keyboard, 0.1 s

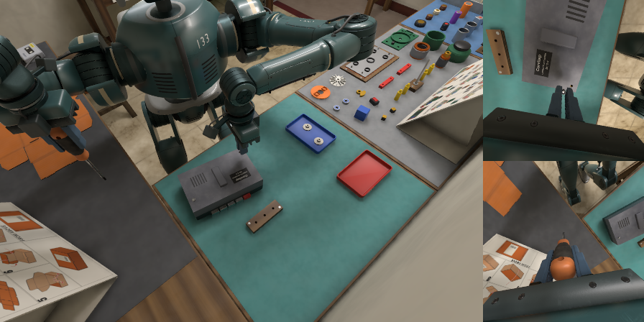R -381 426 346, 0 100 2, 98 0 18, 32. L -28 577 436, 0 100 1, -46 -1 89, 8. Base. Camera 676, -4 83 56, 100 5 0

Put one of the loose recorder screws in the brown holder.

R> a1 e12 x31 L> d11 s20 x8
